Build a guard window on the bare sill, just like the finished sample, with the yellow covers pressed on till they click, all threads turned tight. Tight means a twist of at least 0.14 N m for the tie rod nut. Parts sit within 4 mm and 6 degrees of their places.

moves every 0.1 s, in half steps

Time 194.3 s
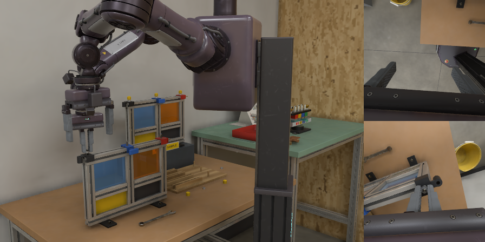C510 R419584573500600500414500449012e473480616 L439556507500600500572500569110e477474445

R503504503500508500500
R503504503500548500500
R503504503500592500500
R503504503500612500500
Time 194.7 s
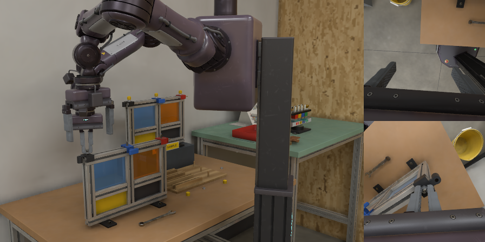C510 R419584573500600500404500472012e472483618 L439556506500600500572500569110e476474445

R503504503500614500500
R503504503500616500500
R503504503500616500500e497528503
R503504503500616500500
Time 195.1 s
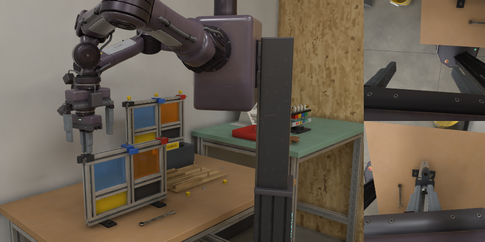C510 R419584573499600500424500565012e471490620 L439556507500600500572500569110e476474445

R503504503500616500500
R503504503500616500500e499514496
R501504504500616500500e499498492
R501504504500616500500e499502492
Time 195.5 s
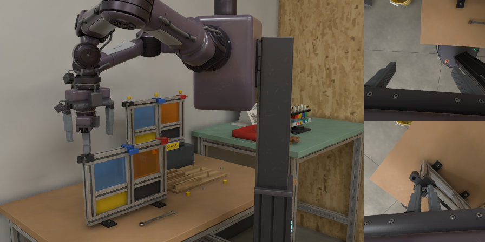C510 R419584573499600500501500600012e471492621 L439556507500600500572500569110e476474445

R501504504500616500500e499508496
R501504504500616500500e499502492
R501504504500616500500e499504492
R503504503500616500500e499506498
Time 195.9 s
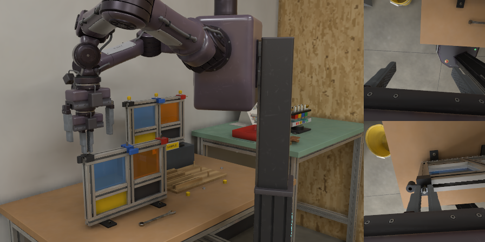C510 R419584573499600500578500563012e471492621 L439556507500600500572500569110e476474446

R503504503500616500500e499504496
R503504503500616500500e499500492
R503502503499616498500e499502492
R503502503500616500500e499508496
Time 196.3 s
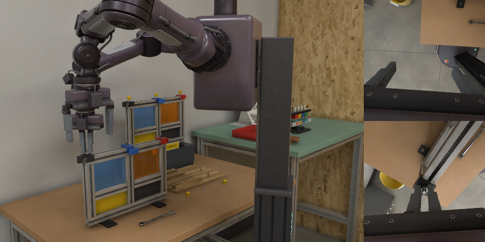C510 R419584573500600500598500479012e471492621 L439556507500600500572500569110e476474445

R503502503500616500500e499504496
R503502503499616498500e499502492
R503502503499616498500e500500494
R503502503500616500500e500502494
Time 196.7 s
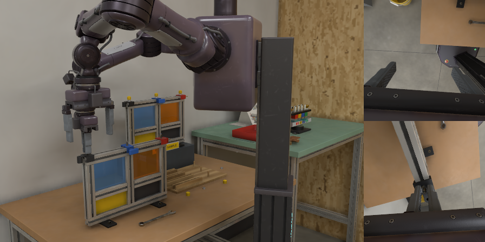C510 R419584573500600500546500411012e471492621 L439556507500600500572500569110e477475445

R503502503500608500511
R503500503499566498500
R503500503499524498500
hold
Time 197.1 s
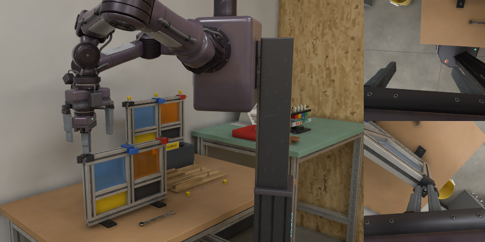C510 R419584573500600500496500400012e471494621 L439556507500600500572500569110e477475445

hold
hold
hold
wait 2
R503498501501452502500
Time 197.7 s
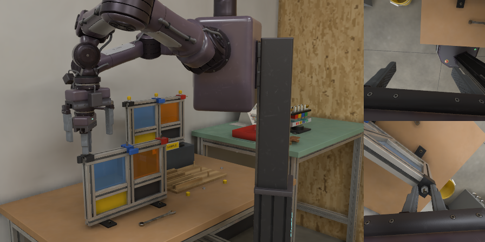C510 R419585573500600500496500400023e471494622 L439556507500600500572500569110e477475445

R503496503501402502500
R504496501500388500500e501468485
R504498501500388500500
R503498501498388501500
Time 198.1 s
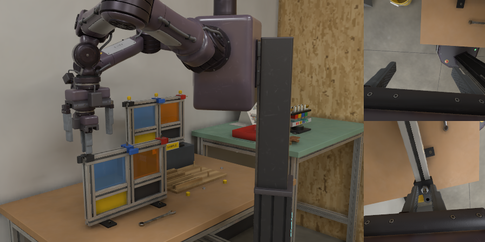C510 R419584573500600500569500427023e471488619 L439556507500600500572500569110e477474445

R504498501498386501500e504470480
R503498503501386502500
R503498503501388502500e501492491
R503498501500388500500e499506496
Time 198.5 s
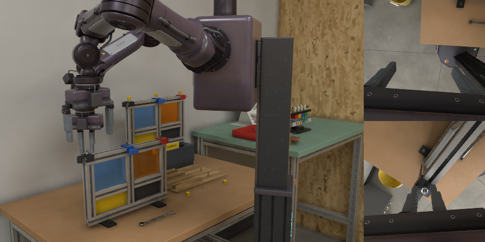C510 R419584573499600500600501506023e472482617 L439556507500600500572500569110e477474445

R503500503500386500500e499506496
R503498501498388501500e499504498
R503498501498388501500e499504498
R504498501501386502500e500500494
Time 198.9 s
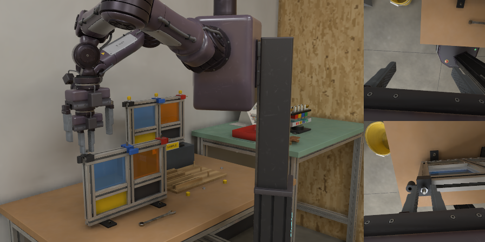C510 R419584573500600500560500580023e472483618 L439556507500600500572500569110e476474445

R504498501501386502500e500500494
R503498501501388502500e499506496
R503500503500388500500e499506496
R503500503500386500500e500502494
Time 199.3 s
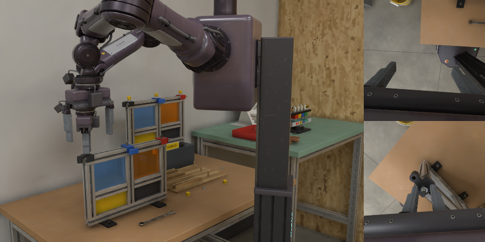C510 R419584573500600500477500597023e472482617 L439556507500600500572500569110e477474445

R503498501498386501500e500500494
R504498501498388501500e499504496
R505498502500386500500e499506496
R505500502501386502500e498506494
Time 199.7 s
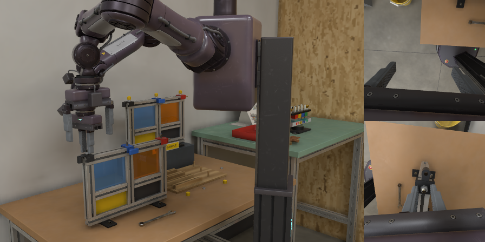C510 R419584573500600500410500545023e472482617 L439556507500600500572500569110e477474445

R503498501501386502500e499506496
R503498501500386500500e500502494
R503498501500396500477e499502492
R503498501500436500500
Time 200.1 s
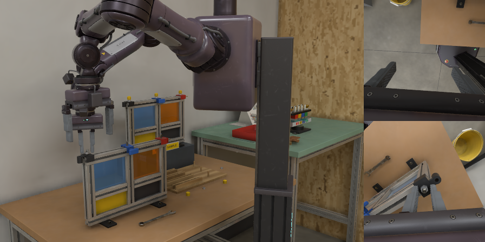C510 R419584573499600500407500462023e472482617 L439556507500600500572500569110e477474445

R503500501500478500500
hold
R505498502
hold
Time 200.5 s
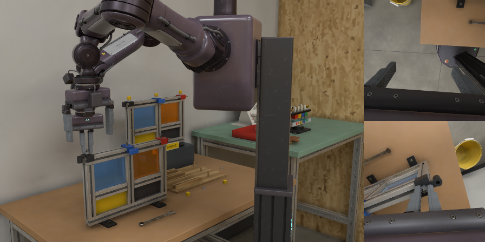C510 R419585573500600500412500453012e472482617 L439556507500600500572500569110e477474445

hold
hold
hold
R504498501500550500500
R504498501500598500500
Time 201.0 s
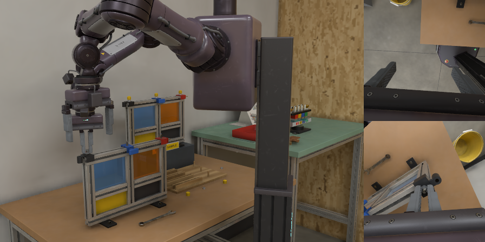C510 R419585573500600500405500468012e472483618 L439556507500600500572500569110e477474445

R503498501498614501500
R503498501498616501500
R503498501498614501500
R503498501500614500500
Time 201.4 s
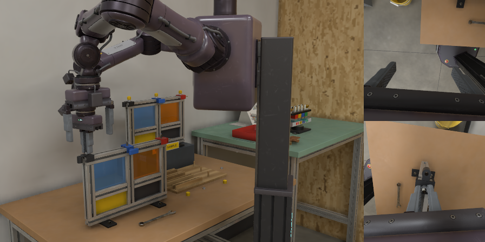C510 R419585573499600500415499552012e471490621 L439556507500600500572500569110e477474445

R501498502500616500500e498516494
R501498502498616501500e500502494
R501498502500614500500e499506496
R501498504500614500500e500502494
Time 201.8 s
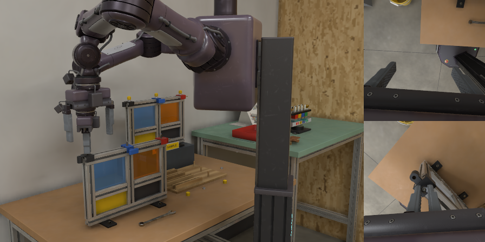C510 R419585573500600500497500600012e471492621 L439556506500600500572500569110e477474445

R501498504500614500500e500496494
R501498504500616500500e499498492
R501498504500616500500e499504496
R501498504500614500500e499502492
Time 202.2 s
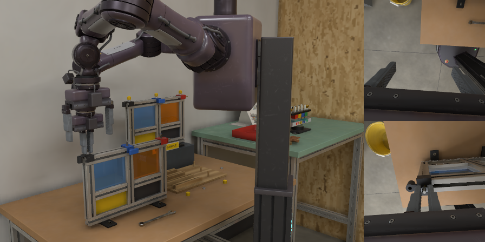C510 R419585572500600499576501565012e471492622 L439556507500600500572500569110e476474445

R502498506502614499500e499498492
R502498506502616499500e499502492
R502498506502616499500e499506490
R502498506502614499500e499500490
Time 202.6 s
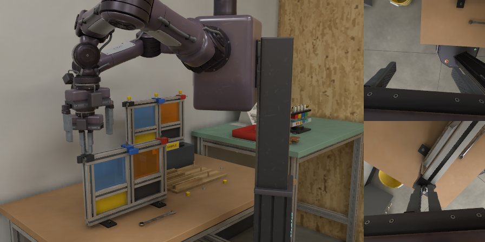C510 R419585572499600500598500482012e471492621 L439556506500600500572500569110e477474445

R504498505500614500500e499496492
R504498505500614500500e500504494
R504498505499616498500e500504494
R504498505499616498500e499502492
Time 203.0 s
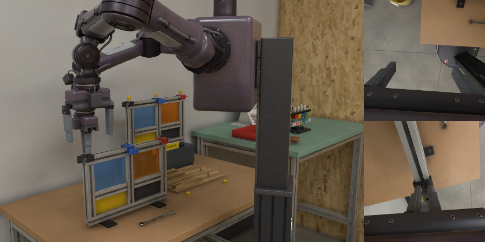C510 R419585572499600500548500413012e471492622 L439556507501600500572500569110e477475445

R504498505501616497500
R504498505499606498511e497520499
R506498504500564500500
R506498504500522500500
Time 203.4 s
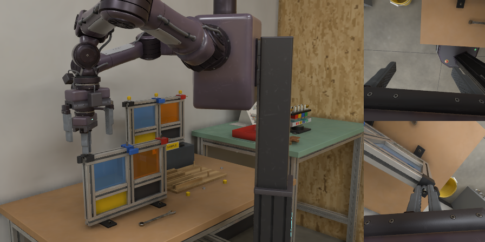C510 R419585573499600500488500401012e471495622 L439556507500600500572500569110e476474445

hold
hold
hold
hold
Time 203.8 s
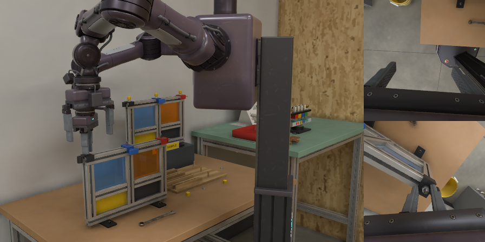C510 R419585573500600500488500401023e471495623 L439556507500600500572500569110e476474445

R502500499
hold
hold
hold
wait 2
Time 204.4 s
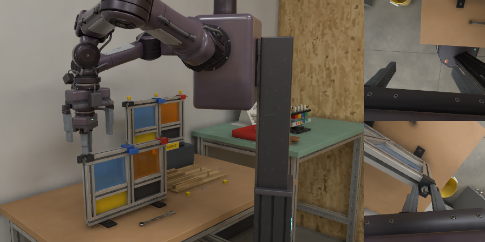C510 R419585573500600500488500401023e471495622 L439556507500600500572500569110e476474445

R503498501500452500500
R503498501500404500500
R503496501501388502500e501468485
R504498501501386502500
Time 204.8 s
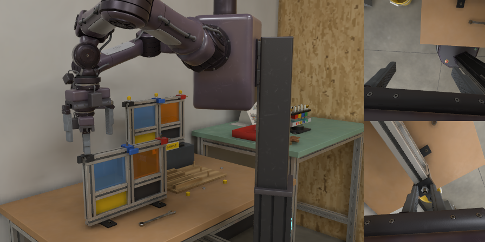C510 R419585573500600500545500411023e471491621 L439556507500600500572500569110e477474445

R505498502500386500500
R505498502500388500500
R503498503500388500500e504470480
R503498501498386501500e502478482
